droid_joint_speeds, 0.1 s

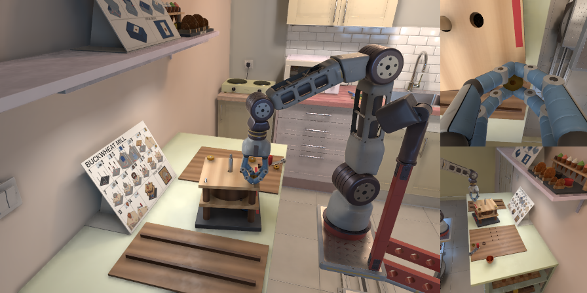R joints -22 -3 118 0 65 -164, 657 143 209, 0 0 -100, -99 -10 0, 0, tips 20 -2 146, 18 4 146, -18 5 146, -18 -7 146. Torso joints 338. Base. Camera 552 1035 746, 22 -88 -43, -97 -25 1

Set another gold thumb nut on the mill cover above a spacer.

[0.00, 0.01, 0.04, 0.00, -0.06, 0.00, 1.00, 0.000, 0.000, 0.000, 0.000, 0.000, 0.000, 0.000, 0.000, 0.000, 0.000, 0.000, 0.000, 0.000, 0.000, 0.000, 0.00]
